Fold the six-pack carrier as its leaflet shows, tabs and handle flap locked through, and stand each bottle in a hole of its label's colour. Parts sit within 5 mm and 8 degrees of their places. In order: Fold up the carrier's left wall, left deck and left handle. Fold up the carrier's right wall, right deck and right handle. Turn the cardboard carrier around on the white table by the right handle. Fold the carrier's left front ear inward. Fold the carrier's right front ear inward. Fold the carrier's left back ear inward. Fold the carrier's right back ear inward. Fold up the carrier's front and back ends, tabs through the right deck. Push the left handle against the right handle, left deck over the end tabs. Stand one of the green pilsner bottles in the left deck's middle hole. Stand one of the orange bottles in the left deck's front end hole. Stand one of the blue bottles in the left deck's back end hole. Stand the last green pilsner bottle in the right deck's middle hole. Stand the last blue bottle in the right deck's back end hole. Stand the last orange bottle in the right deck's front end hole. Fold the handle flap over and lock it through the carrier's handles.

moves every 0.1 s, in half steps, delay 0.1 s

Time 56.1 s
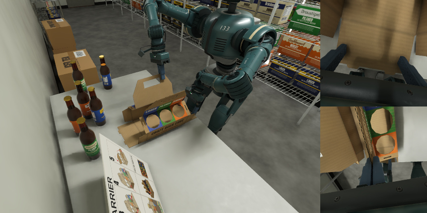C541 R499620443515595473452531582001e485553530 L534675445462590479451500587108e568593389

hold
hold
hold
L502468499
L502422499e509444485
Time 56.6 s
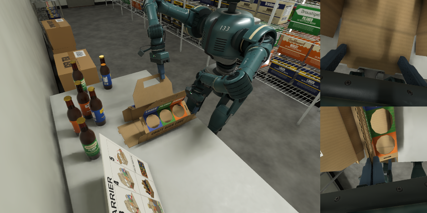C541 R499620443515595473452531582001e485553531 L534675445462590479451500587108e568593389

L500394496502504499500e516422482
R501500502500498500500 L506396489501508497500e534420479
R491500504500484500500 L517422462500518496500e574432464
R481500506500470500500 L527452441499530494500e613450454
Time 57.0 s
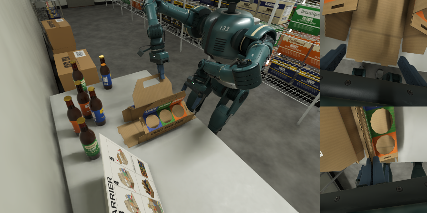C541 R499620443515595473451531582001e485553531 L535656443463591481454500589108e573579385

R479502507500464500500 L529476431501536493500e634468458
R480502509500464500500 L531490430501536493500e639488469
R481500510500464500500 L533492434501536493500e643512478
R481500512500462500500 L532492443500538496495e631520492
